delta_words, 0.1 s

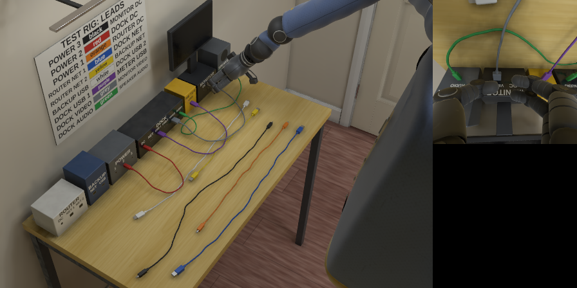R 6 1296 1669, -56 78 30, -54 -6 -84, 21, tips 0 -23 159, 15 21 160, -15 21 160. Base. Camera 1370, 0 69 72, 100 0 0

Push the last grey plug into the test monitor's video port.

R left 15 up 15 near 37 tipaway 1 close 12t500508500i500496500m500496500 B500500500
